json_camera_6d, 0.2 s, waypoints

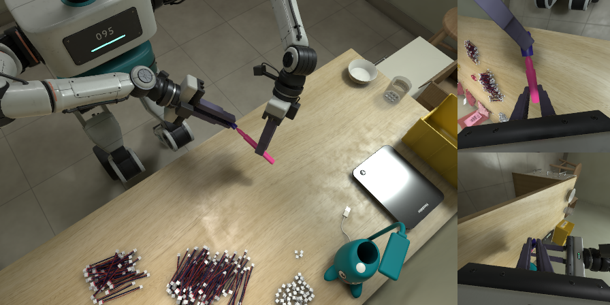R -1 -87 888, 81 31 50, 58 -58 -57, 12. L 92 -14 887, -27 75 60, 39 -48 78, 22. Camera 885, 1 -46 -89
{"right": {"position": [-0.001, -0.087, 0.888], "rotation": [-0.117, -0.751, 0.650, 0.576, -0.584, -0.572], "gripper": 0.012}, "left": {"position": [0.092, -0.014, 0.887], "rotation": [-0.880, -0.446, 0.166, 0.392, -0.482, 0.783], "gripper": 0.022}}

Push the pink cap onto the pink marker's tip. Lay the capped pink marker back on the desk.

{"right": {"position": [0.010, -0.078, 0.888], "rotation": [-0.111, -0.749, 0.654, 0.582, -0.582, -0.568], "gripper": 0.000}, "left": {"position": [0.092, -0.014, 0.887], "rotation": [-0.879, -0.446, 0.166, 0.392, -0.482, 0.783], "gripper": 0.000}}
